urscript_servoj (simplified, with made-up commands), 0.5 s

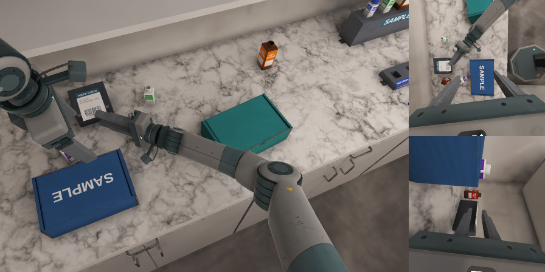R joints 47 34 -66 59 21 21 -49, 862 -219 77, 82 57 -8, 11 -2 99, 30. L joints 107 2 -98 75 104 -75 -23, 656 -139 337, 12 -18 -98, -99 8 -14, 100. Torso joints 863. Base. Camera 267 -146 872, 39 -33 -86, -58 -82 5
right: servoj([0.8142, 0.5985, -1.1568, 1.0232, 0.3711, 0.3595, -0.8521])
right: rq_move(195)
left: servoj([1.8654, 0.0312, -1.7097, 1.3127, 1.8221, -1.3097, -0.3955])
left: rq_move(56)
set_torso([0.863])
set_base([0.000, 0.000, 0.0000])

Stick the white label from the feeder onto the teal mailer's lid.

right: servoj([0.8323, 0.5487, -1.1554, 0.9447, 0.3600, 0.3875, -0.8558])
left: servoj([1.8657, 0.0303, -1.7094, 1.3131, 1.8224, -1.3098, -0.3946])
set_base([0.000, 0.000, 0.0001])
